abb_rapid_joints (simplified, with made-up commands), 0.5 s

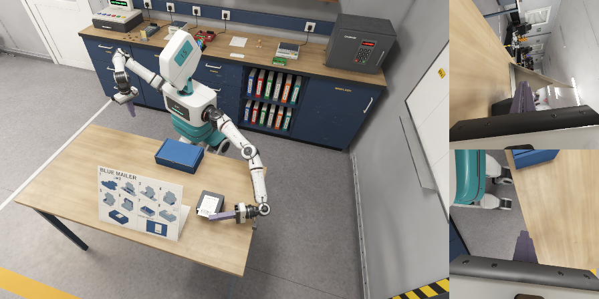R joints 148 46 -115 114 -48 94 -29, 340 -199 982, 0 0 -100, 100 -1 0, 0. L joints 78 79 -113 36 24 87 -21, 493 595 877, 75 -65 -7, 5 -5 100, 0. Torso joints 195. Base. Camera 865 950 1952, -52 -41 -75, -64 76 3
T_ROB_R: MoveAbsJ [147.7,45.8,-114.6,113.6,-47.9,93.8,-29.2], v10, fine, tool0;
T_ROB_R: g_MoveTo 0.0;
T_ROB_L: MoveAbsJ [78.4,79.3,-112.9,36.3,24.3,87.5,-21.5], v10, fine, tool0;
T_ROB_L: g_MoveTo 0.0;
Set_torso [194.6];
Set_base [0.0,0.0,0.0];

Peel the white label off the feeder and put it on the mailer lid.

T_ROB_R: g_MoveTo 1.4;
T_ROB_L: MoveAbsJ [84.5,82.9,-111.0,41.2,17.6,84.8,-17.6], v60, fine, tool0;
